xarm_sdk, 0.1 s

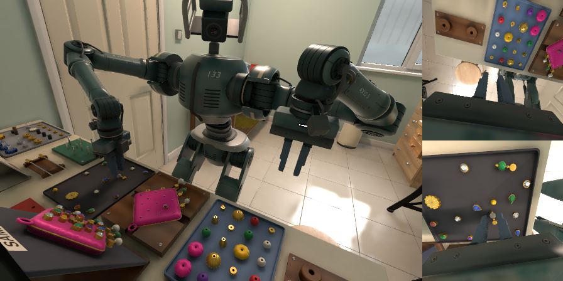R 414 -107 38, 0 0 -100, -98 -22 0, 21. L 333 385 210, -1 -1 -100, 7 -100 1, 20. Base. Camera 740 411 451, -78 -43 -46, -51 86 7
right.set_servo_cartesian([414.0, -107.3, 37.7, 179.8, 0.3, -77.2])
right.set_gripper_position(159)
left.set_servo_cartesian([333.3, 384.7, 210.3, 179.4, 0.4, 3.8])
left.set_gripper_position(155)
base.move(0.0, 0.0, 0.0)

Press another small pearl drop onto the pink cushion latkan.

right.set_servo_cartesian([414.2, -107.3, 37.3, 179.8, 0.2, -77.0])
left.set_servo_cartesian([333.2, 384.6, 210.3, 179.4, 0.4, 3.8])
base.move(-0.2, -0.2, 0.0)
